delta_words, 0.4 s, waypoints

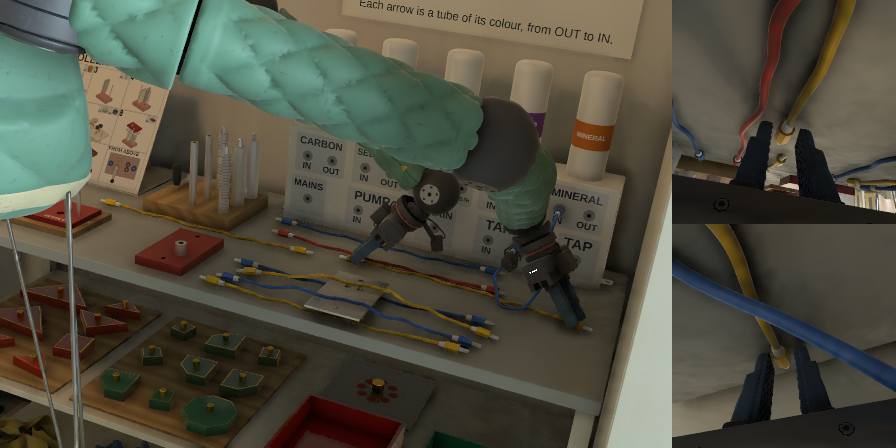R 488 676 1363, 51 76 -39, 61 0 79, 20. L 108 676 1555, -62 76 19, -30 0 -95, 23. Base. Camera 1535, 3 37 93, 100 -9 0

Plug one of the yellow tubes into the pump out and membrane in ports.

R left 1 down 2 near 1 tipaway 0 L left 1 down 4 near 1 tipaway 0 B500500500
